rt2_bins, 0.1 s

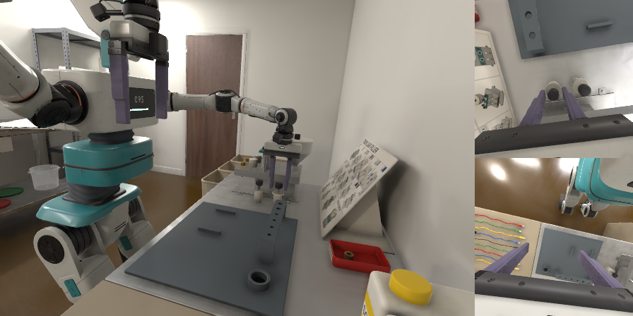R 331 -252 347, 0 0 -100, 0 100 0, 128. L 612 172 80, 0 0 -100, -100 8 0, 43. Base. Camera 637 -724 394, -20 95 -24, 97 22 6

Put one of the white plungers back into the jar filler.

0 128 128 128 128 128 128 0 128 128 128 128 128 128 248 128 128 128
